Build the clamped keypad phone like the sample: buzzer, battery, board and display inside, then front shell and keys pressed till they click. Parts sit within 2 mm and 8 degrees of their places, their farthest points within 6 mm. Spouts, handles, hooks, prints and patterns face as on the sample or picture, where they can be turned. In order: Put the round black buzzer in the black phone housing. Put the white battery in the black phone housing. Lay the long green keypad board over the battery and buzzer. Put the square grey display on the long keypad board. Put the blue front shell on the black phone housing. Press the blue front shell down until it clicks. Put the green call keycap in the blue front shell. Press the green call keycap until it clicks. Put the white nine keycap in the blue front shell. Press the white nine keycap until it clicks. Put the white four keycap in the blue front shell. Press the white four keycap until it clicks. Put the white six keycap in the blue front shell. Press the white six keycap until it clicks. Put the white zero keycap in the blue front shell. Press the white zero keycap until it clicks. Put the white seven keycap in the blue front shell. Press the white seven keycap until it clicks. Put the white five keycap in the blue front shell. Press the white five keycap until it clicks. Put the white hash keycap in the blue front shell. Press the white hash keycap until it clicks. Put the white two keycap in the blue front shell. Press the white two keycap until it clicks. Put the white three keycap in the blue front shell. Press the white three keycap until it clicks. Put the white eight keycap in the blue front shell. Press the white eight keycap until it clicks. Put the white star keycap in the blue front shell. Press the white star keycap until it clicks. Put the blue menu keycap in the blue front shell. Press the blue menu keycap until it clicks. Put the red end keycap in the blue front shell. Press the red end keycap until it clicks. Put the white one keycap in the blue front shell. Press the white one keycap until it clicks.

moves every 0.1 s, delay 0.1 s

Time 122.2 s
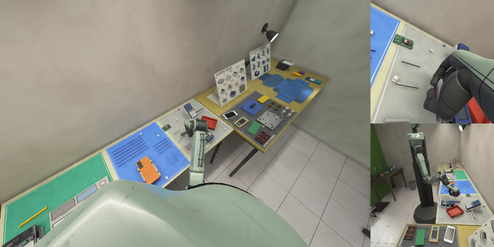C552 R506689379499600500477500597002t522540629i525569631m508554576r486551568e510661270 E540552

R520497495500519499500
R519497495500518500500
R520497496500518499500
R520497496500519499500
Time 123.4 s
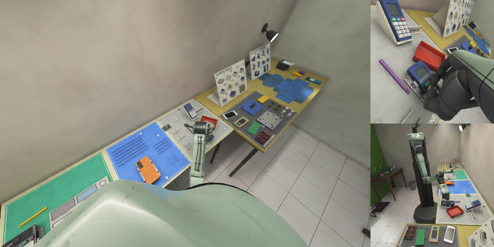C552 R533685373499600500560500580002t522540629i525569631m508554576r486551568e510662268 E540552

R520503496500519499500
R519506496500517499500
R516508496499515499500
R509505497500509500500
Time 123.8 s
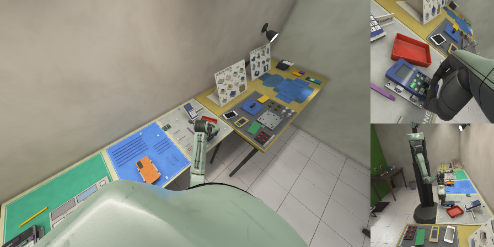C552 R542687371500600500579500561002t522540629i525569631m508554576r486551568e511661270 E540552

R503501499500503500500
hold
R499500500
hold
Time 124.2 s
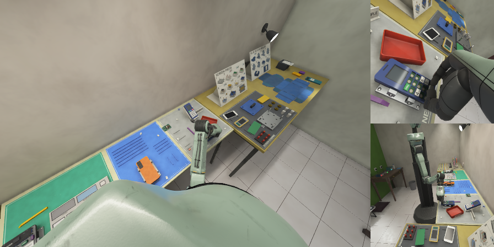C552 R543687371500600500583500556002t522540629i525569631m508554576r486551568e511661271 E540552

hold
R502502500500501500500
R503504499500503500500
R502503499
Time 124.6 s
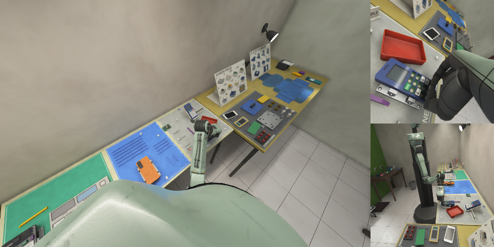C552 R544688371500600500583500555002t522540629i525569631m508554576r486551568e511661271 E540552

R501501500
hold
hold
R500501500
R500503500
